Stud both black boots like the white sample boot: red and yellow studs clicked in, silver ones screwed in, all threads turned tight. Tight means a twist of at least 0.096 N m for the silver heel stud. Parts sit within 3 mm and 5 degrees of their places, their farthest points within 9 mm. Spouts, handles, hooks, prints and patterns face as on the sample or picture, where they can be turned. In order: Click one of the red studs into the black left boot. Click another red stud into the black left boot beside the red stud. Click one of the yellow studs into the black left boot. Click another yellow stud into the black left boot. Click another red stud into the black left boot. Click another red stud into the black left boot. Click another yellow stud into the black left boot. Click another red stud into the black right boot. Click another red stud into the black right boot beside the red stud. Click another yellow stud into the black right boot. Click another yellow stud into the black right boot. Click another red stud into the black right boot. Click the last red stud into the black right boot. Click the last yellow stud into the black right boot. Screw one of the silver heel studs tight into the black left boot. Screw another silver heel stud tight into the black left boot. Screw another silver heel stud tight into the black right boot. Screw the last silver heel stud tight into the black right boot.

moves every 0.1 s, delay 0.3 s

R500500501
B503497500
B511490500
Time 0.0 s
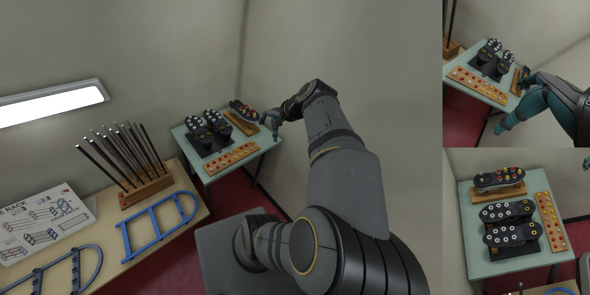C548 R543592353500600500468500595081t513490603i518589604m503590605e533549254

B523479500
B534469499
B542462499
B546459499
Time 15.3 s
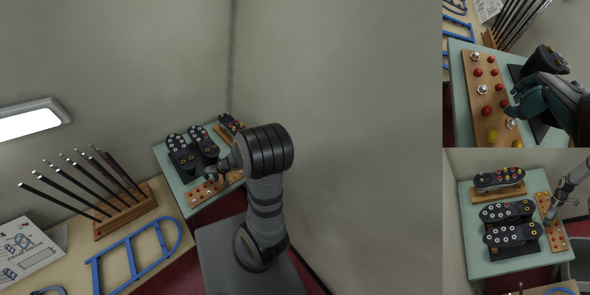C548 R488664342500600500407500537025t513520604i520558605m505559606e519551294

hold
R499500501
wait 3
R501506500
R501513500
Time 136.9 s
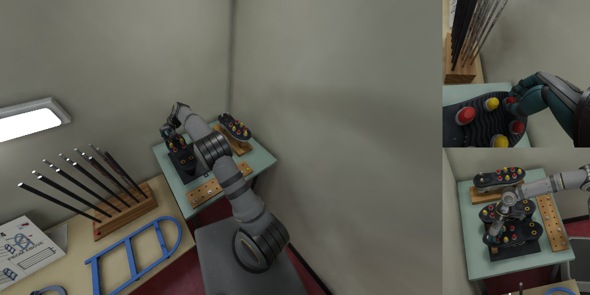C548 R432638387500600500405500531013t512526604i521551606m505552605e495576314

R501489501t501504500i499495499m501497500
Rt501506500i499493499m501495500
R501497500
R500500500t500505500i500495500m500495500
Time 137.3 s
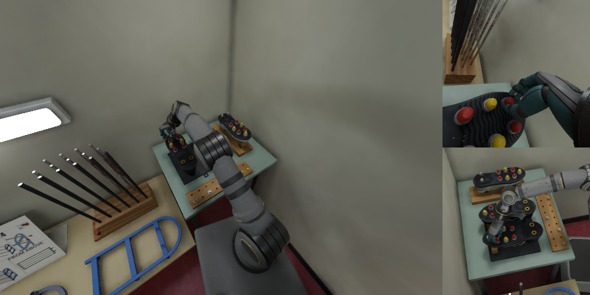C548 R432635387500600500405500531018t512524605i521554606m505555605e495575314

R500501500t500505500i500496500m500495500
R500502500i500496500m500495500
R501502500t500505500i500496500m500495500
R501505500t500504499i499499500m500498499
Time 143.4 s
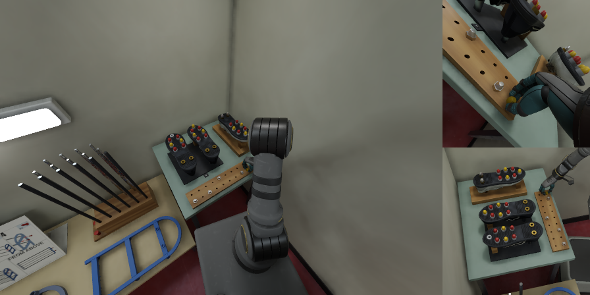C548 R536670362500600500440500580013t513527605i520552605m506552605e528558309

Rt501510497
Rt501509497i499496499
R500498500t501509497
R500489500i500495499
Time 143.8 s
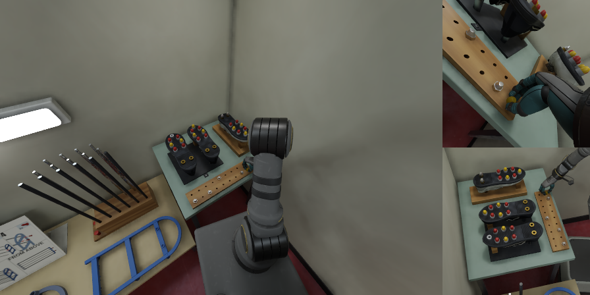C548 R536670362500600500440500580011t513528604i520551605m506552605e528558309

R499477501m499495498
R493462503500499500500t500509497
R485451506500498500500
R472447510500497500500t500510497
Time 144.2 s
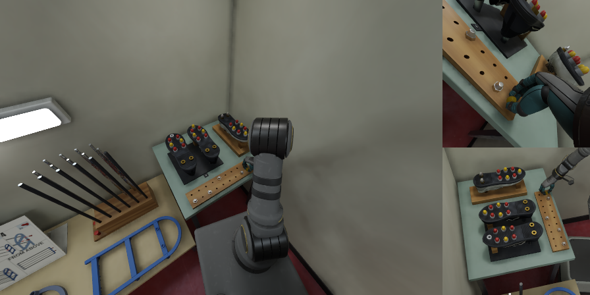C548 R536668362500600500440500580011t513528604i520552605m506552605e528556306

R461449514i499495498
R450456517499497500500m500494498
R445461519
R442465520500497500500
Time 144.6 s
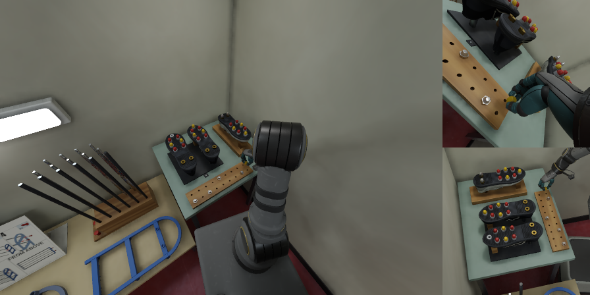C548 R530652364500600500438500579010t513529604i520551605m505552605e527550292

R441467521t501511497
R439471521500497500500
R438475522
R436482522500497501500i498494498
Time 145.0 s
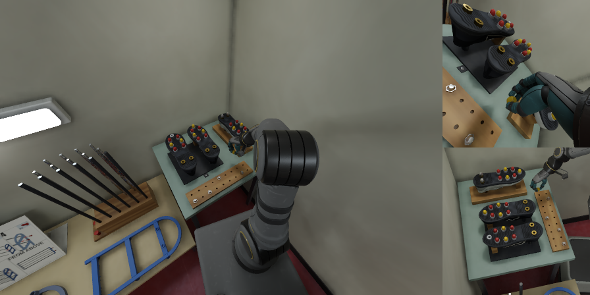C548 R514640369500600500436500577010t513528604i520551605m505552605e526548288

R435487522
R434493522500497501500
R434496523
R434499523500497501500
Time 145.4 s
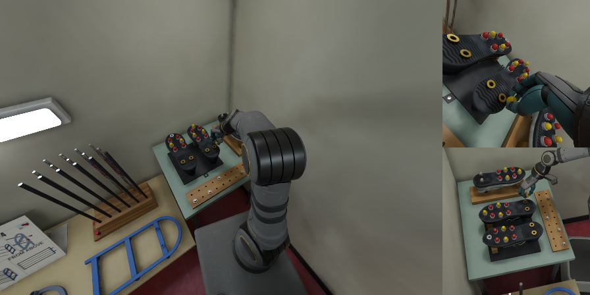C548 R489630378501600500433501575010t513529604i520551605m505552605e519550291

R434500523501497501500e463524523
R434500522501497501500
R434500523501497500500
R435500523
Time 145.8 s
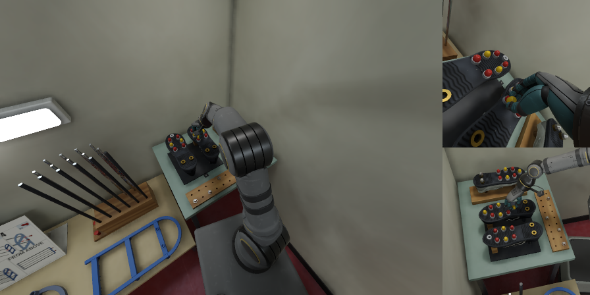C548 R466629385500600499431501573010t513528604i519551605m505552605e507557300

R439503522500498500500
R452510517500498501500t500512496
R469517512
R485515507
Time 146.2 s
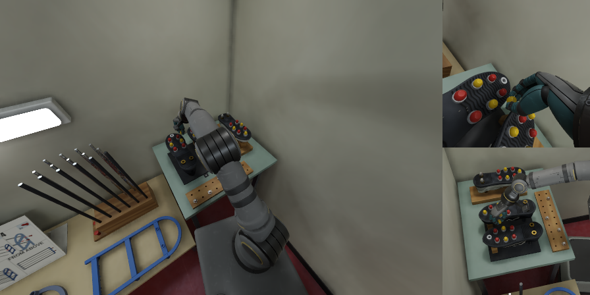C548 R443629393501600499429501570010t513528604i519551605m505552605e494570308

hold
R500502501
hold
hold
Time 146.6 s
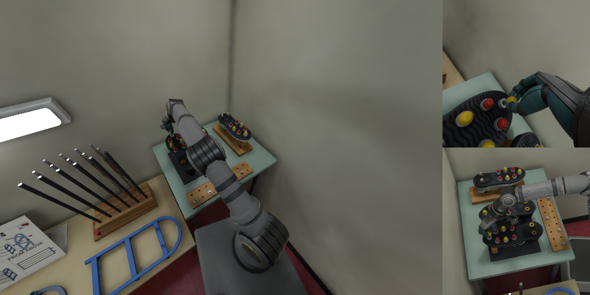C548 R432634396500600499428501569010t513529604i519551605m505552605e490579313

R502503500
R502507499
R502510499
R501509499
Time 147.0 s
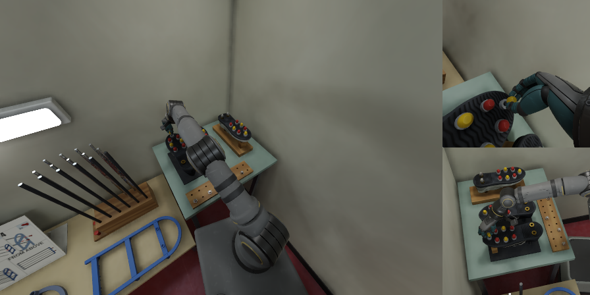C548 R432634397500600499428500569010t513529604i519551605m505552605e490578313

R501505500
hold
hold
hold
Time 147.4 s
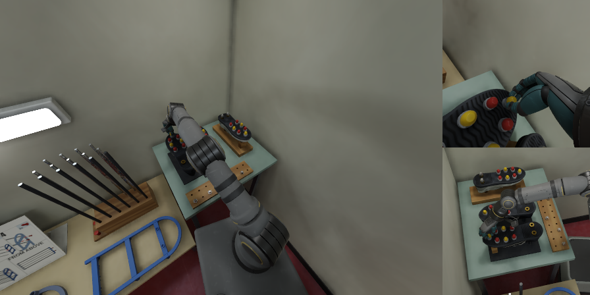C548 R432637396500600500428500569010t513529604i519551605m505552605e490578313

R501500500
Rt500508497i500496499m500495498
Rt500503499i500499499m500498499
Rt500499500i500501500m500501500
Rt500499500m500501500
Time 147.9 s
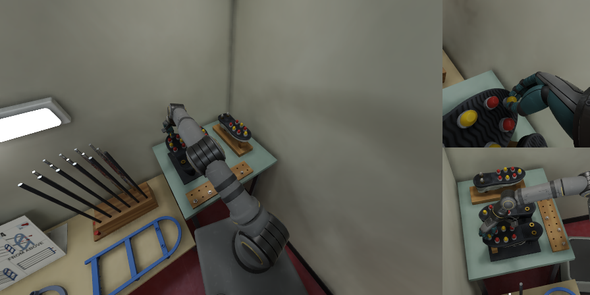C548 R432638396500600500428500569010t512529604i520551605m505552605e490579313

R501499500t500498500i500502500m500502500
R501497501t500498500i500503500m500502500
R500494501t500497500i500504500m500504500
R500491502i500502500m500503500
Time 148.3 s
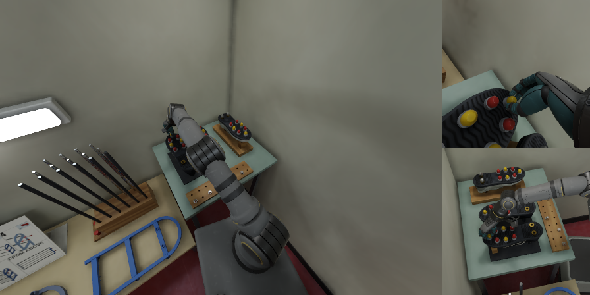C548 R432638396500600500428500569014t512527604i520553605m505554605e490579313

R500489501t500503500i500498500m500497500
Rt501505500i500496500m500495500
R501497500
Rt500505500i500496500m500495500
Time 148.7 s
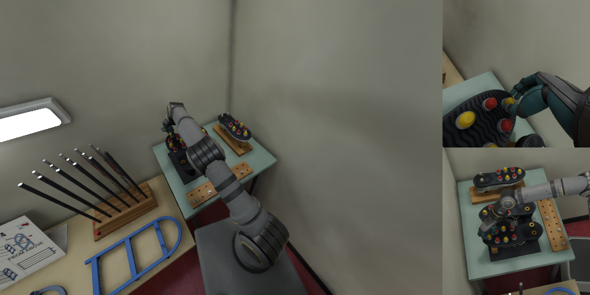C548 R432636397500600500428500569019t512525604i520555605m505556605e490579313

R501501500t500504500i500496500m500495500
R501501500t500504500i500496500m500495500
R501502500t500504500i500496500m500495500
R501505500t500501500i500496500m500499500
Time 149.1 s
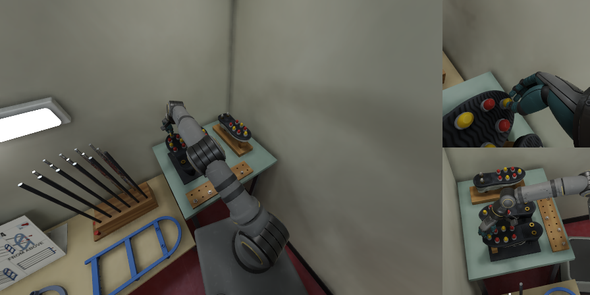C548 R432635397500600500428500569007t513531604i520550605m505550605e491578313

R501509500t500499500i500496500
R501512500500500500500i500495500m500500499
R501515500t500503499i500499500m500497499
R501514500t501511497i499498499m500494498
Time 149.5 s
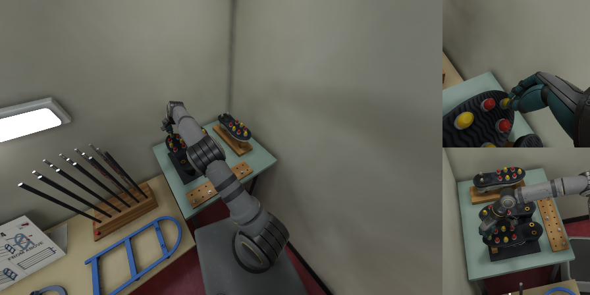C548 R432636397500600500428500569003t513531605i520546605m505549606e490579313

R501515501
hold
Rm500493497
hold
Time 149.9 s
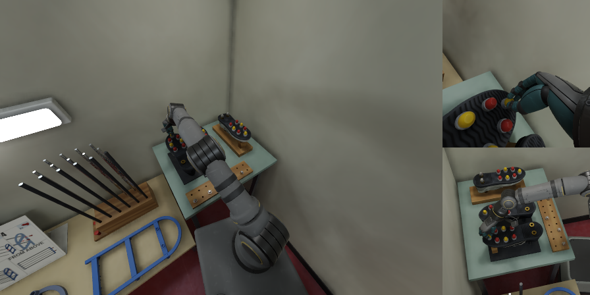C548 R431637397499600501428498569005t512531605i520546605m505550606e490579314

hold
R501504500t501505499i500499500m500497499
R501495500t500501500i500500501m500500501
R501488501t500499500i500501500m500501500
R501482501t500498500i500502500m500501500
R501478501t500497500i500503499m500503499
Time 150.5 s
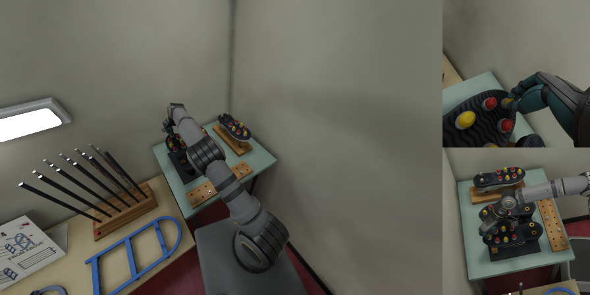C548 R432636397500600500428499569005t512531605i520546606m505550607e490578313

R501479500t500493500i500509500m500507499
R501486500t501492500i500510500
hold
hold
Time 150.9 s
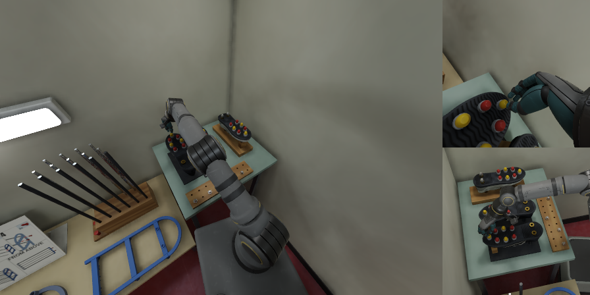C548 R432630397500600500428500569011t512527605i520550605m505553606e491578313

hold
hold
hold
hold
hold
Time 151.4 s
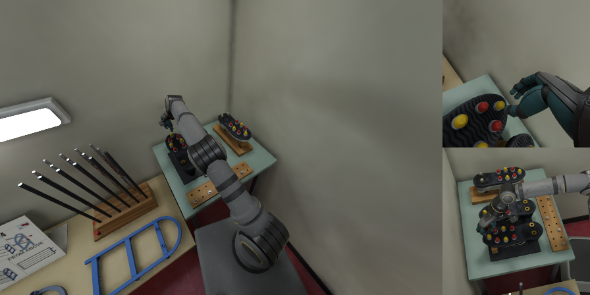C548 R432628397500600500428500569024t513521605i520558606m505558606e491577313

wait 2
Rt500499500i500501500m500499499
Rt500493501i499509502m499492494
Rt500481501i497521501m499484481
Rt500473499i495527499m500482469
Rt500475497i495522496m501489467
Ri495512497
Rm500498490
Ri498503499m500499494
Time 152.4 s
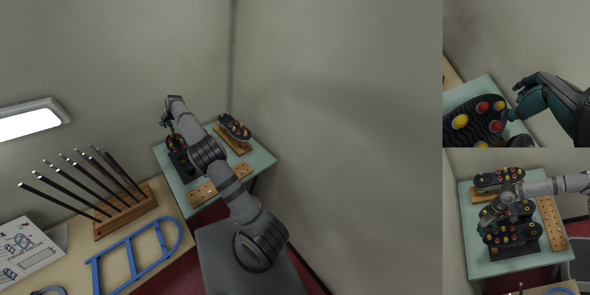C548 R432628397500600500428500569047t512501606i517581606m504539581e491577313

hold
hold
hold
R511499493500498500500t500511501i500495501
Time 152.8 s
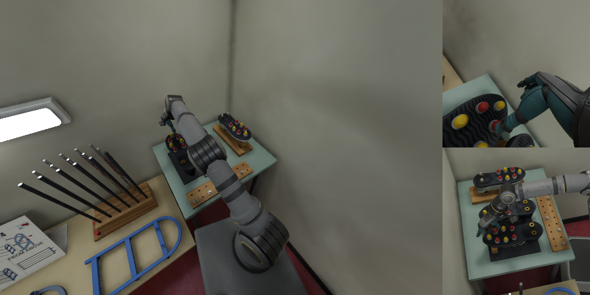C548 R432628397500600500428500569060t512490603i513589604m505537564e491577313

R522499485500496500500t500516501i500489501
R535498474500493500500t500516501i500489501e520460476
R544498467500490500500t500514500i500488500e528458474
R550498463500488500500t500513500i500487500e534459473
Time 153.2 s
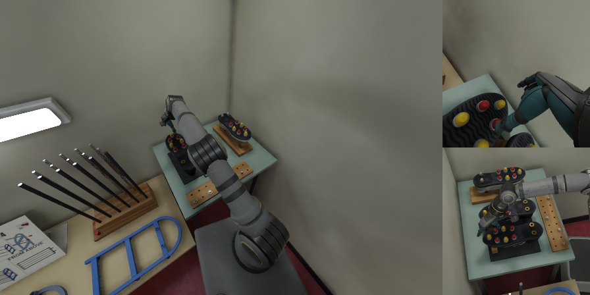C548 R435628395500600500426500568049t513498604i513583605m505537562e493573310

R553499461499488500500t500513500i500487500
R554499460499489499500t500510500i500488500
R554500460499490499500t501500500i500498500
R554503461500492499500t501508499i501491499m500500499
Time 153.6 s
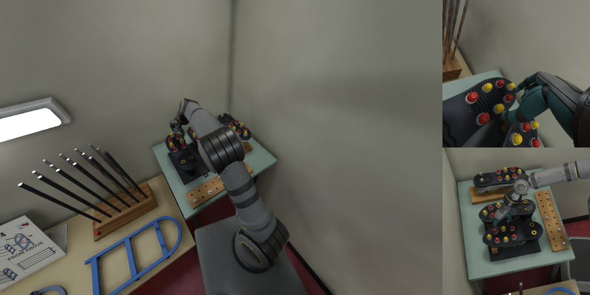C548 R448628385499600501420499559028t512513604i513570605m505537562e501562304

R553507461499493500500t500501500i500496500m500500501
R553511462499495500500t500502500m500500501
R552515462499496500500t500505499i500494499m500499500
R551520463499497500500t499500500i500499500m500499500
